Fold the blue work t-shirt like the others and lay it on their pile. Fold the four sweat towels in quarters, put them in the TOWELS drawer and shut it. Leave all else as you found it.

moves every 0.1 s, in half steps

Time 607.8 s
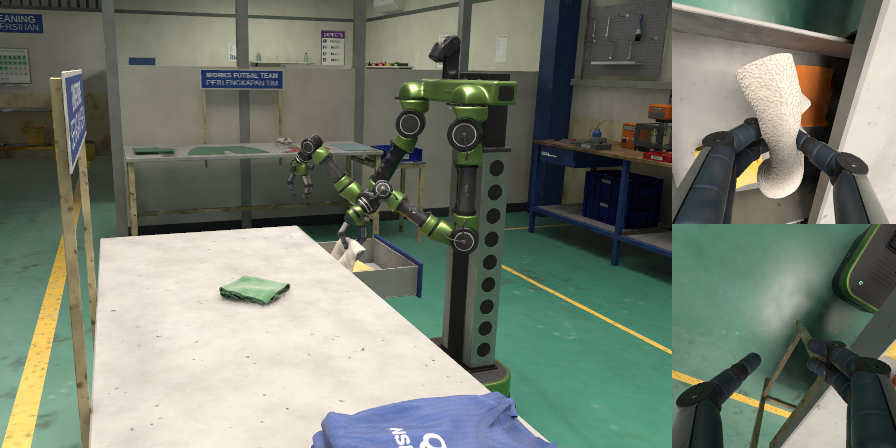C514 R461636947500600500578500437051t500466645i512533646m488533647e537638924 L514659818477597492408476469007t500512643i512488644m488487645e618648810

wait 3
L500506498
L499514496501500502500
L497524495499500504500
L497530495499500506500
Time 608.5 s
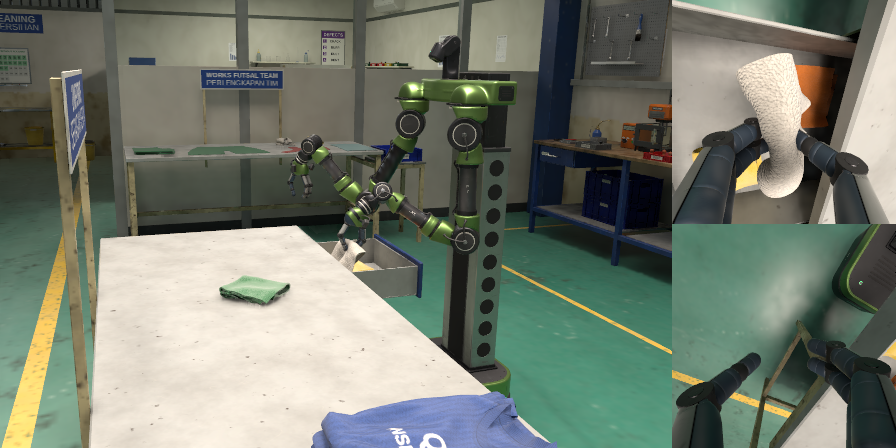C514 R461636947500600500578500437051t500466645i512533646m488533647e537638924 L513661818476597492408475469007t500512643i512488644m488487645e619648810

L499534496498500508500
L501532496498500508500
L506530499499500506500
L512524503499500506500
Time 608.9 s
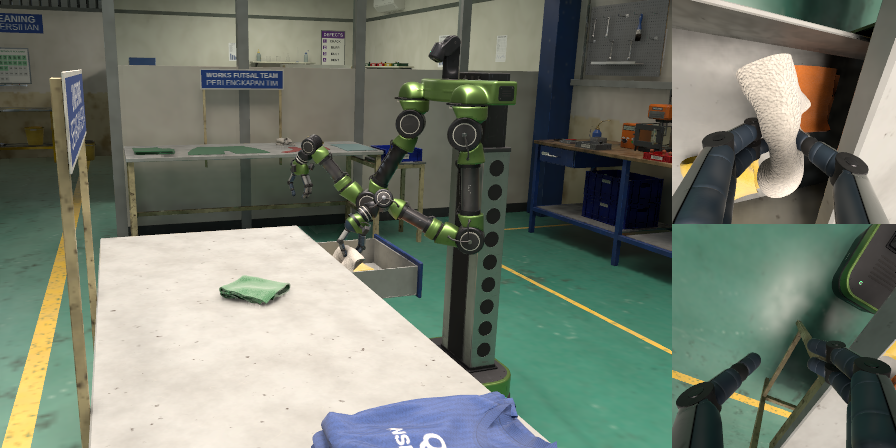C514 R461635947500600500578500437051t500466645i512533646m488533647e537638924 L513667817473596491409471469007t500512643i512488644m488487645e623647809

L521520507
L531518509
L538516511500500502500
L542516512500500502500
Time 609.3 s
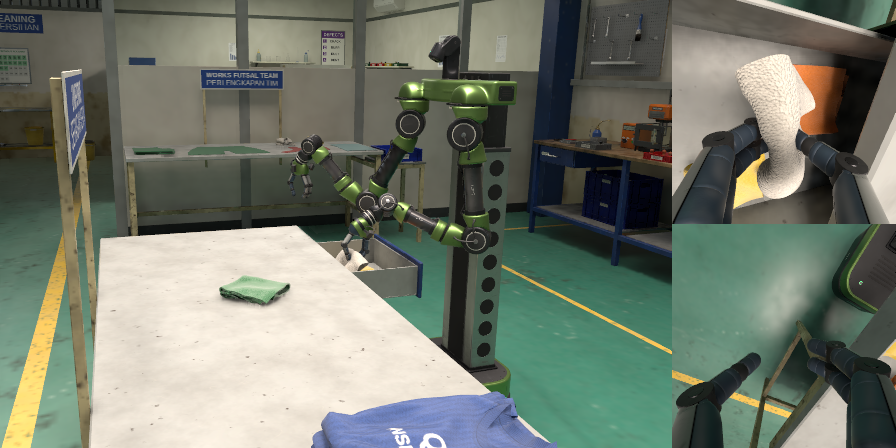C514 R461636947500600500578500437051t500466645i512533646m488533647e537638924 L517670819471595490410470469007t500512643i512488644m488487645e629646807

L542516512
L540516514
L542516514
L542514514500500498500
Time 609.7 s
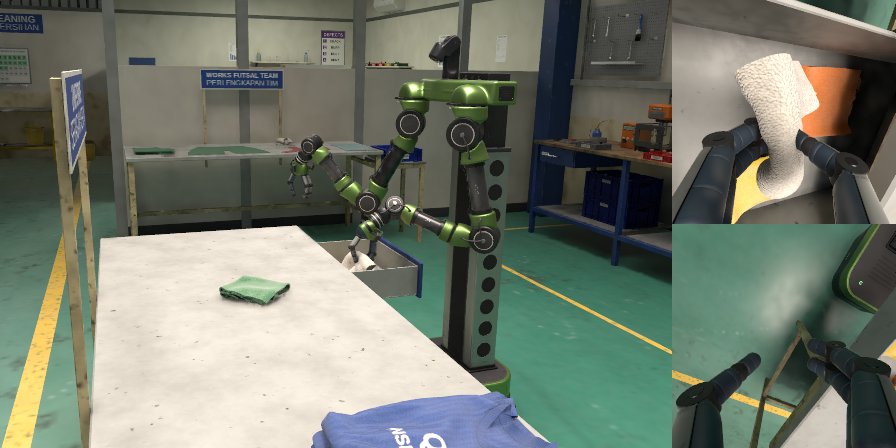C514 R461635947500600500578500437051t500466645i512533646m488533647e537638924 L524673821471595490410469469007t500512643i512488644m488487645e636645803

L542514512
L540516512
L538520511501500496500
L538522511501500494500
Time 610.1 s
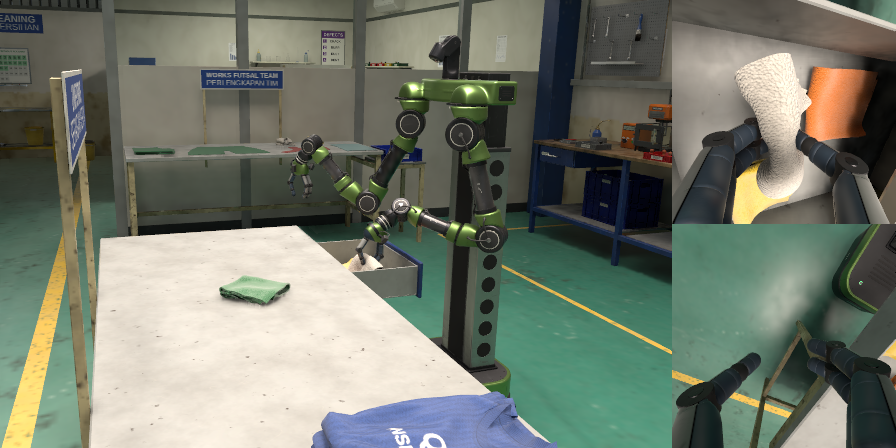C514 R461635947500600500578500437051t500466645i512533646m488533647e537638924 L531676823472596490410471469007t500512643i512488644m488487645e640643799

L536524513503500495500
L536524513503500495500
L535526510503500495500
L533528510502500492500
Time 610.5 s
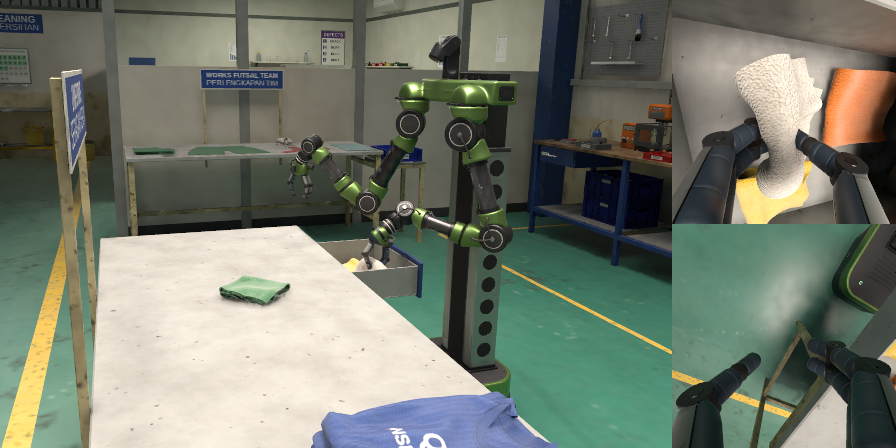C514 R461635947500600500578500437051t500466645i512533646m488533647e537638924 L537681825476597492409474469007t500512643i512488644m488487645e643642796

L529530509502500492500
L527530508504500491500
L525532508504500491500
L523534508504500491500
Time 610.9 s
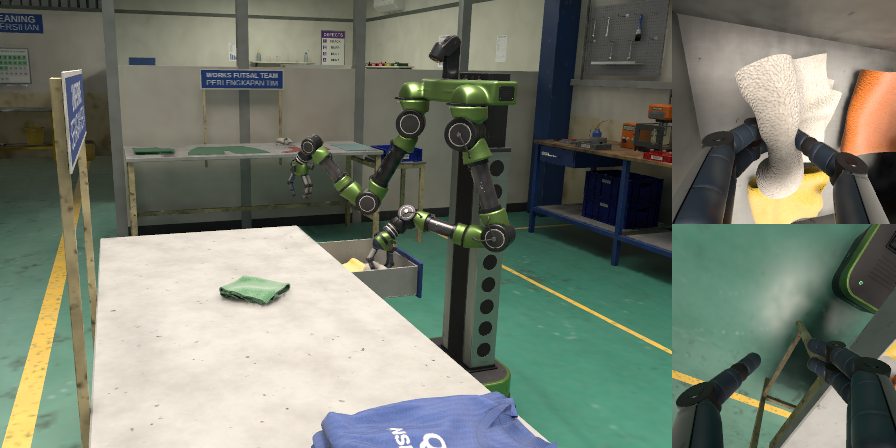C514 R461635947500600500578500437051t500466645i512533646m488533647e537638924 L542686827481598494407480469007t500512643i512488644m488487645e644641794

L519534507502500492500
L516532504502500492500
L514526503502500492500
L510520502
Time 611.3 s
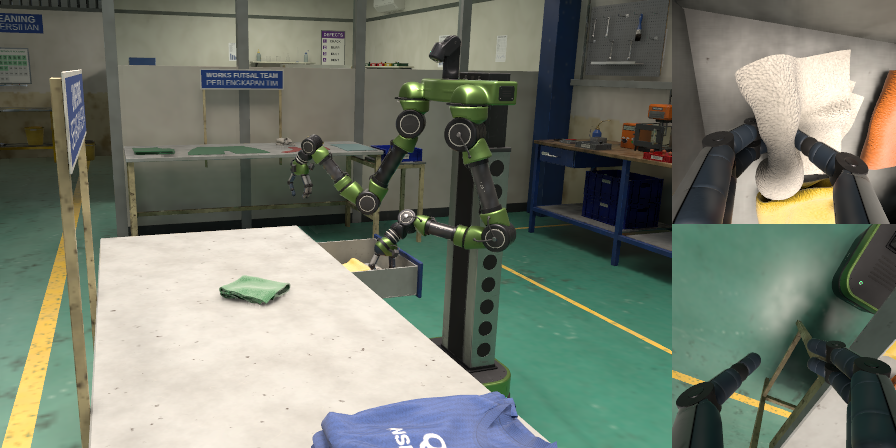C514 R461635947500600500578500437051t500466645i512533646m488533647e537638924 L545692828485599495406485468007t500512643i512488645m488487646e644641794

L506512501
hold
hold
hold
L495500497502498499500
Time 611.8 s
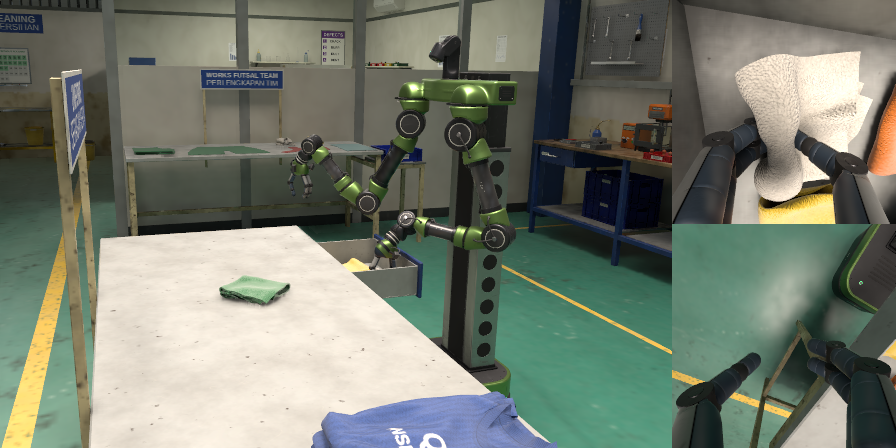C514 R461635947500600500578500437051t500466645i512533646m488533647e537638924 L545693828487599495406486468007t500511643i512488645m488487646e644641794

L489502495
L485502494501500496500
L483502494501500496500
L483502494501500496500
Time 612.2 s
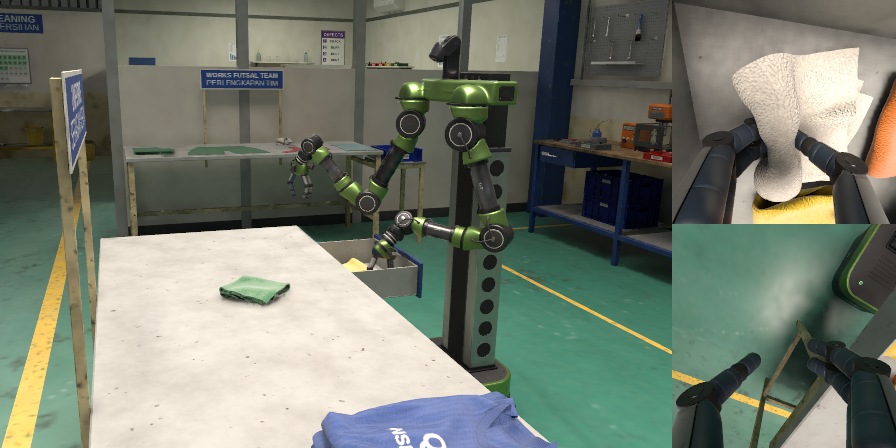C514 R461635947500600500578500437051t500466645i512533646m488533647e537638924 L543694827488599496406488468007t500511643i512488645m488487646e643642796

L483504492
L489502495500500498500
hold
hold
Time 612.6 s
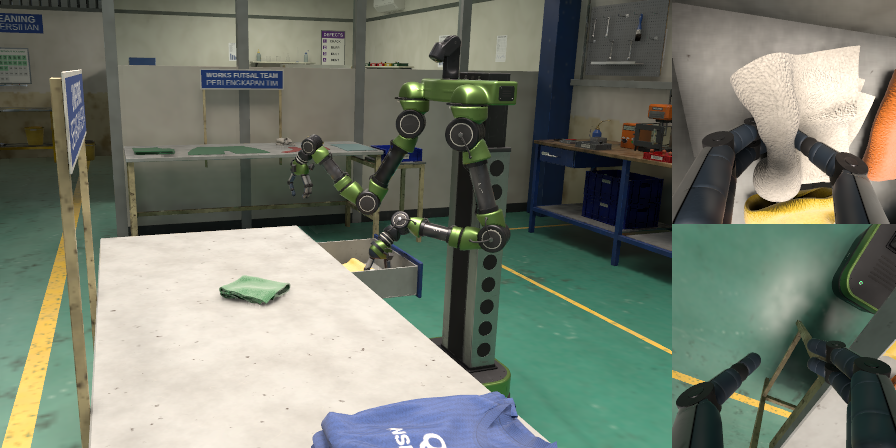C514 R461635947500600500578500437051t500466645i512533646m488533647e537638924 L540694826490599496406489468007t500511643i512488645m488487646e641643799

hold
L504502501500500498500i500515494
L506502501501500496500t500491495i500506497m500508496
L508500502503500495500t500511501i500488501m500490500
L510500502503500495500t500526503i500476502m500477501
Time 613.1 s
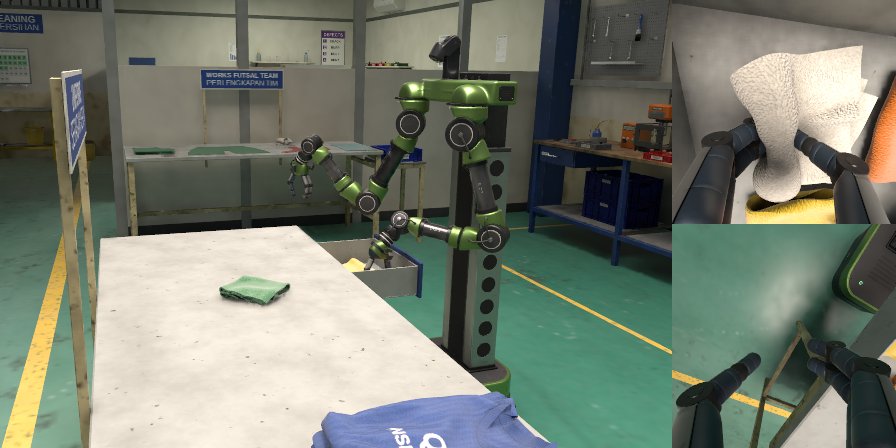C514 R461636947500600500578500437051t500466645i512533646m488533647e537638924 L541694827492600497406491468011t500513643i512486645m488484646e641643799

L512500503503500495500t500528503i500474502m500476501
L512500503501500494500t500526501m500479500
L510500502502500492500t500518500i500492500m500492500
L510500502502500492500t500512499i500498500m500498500
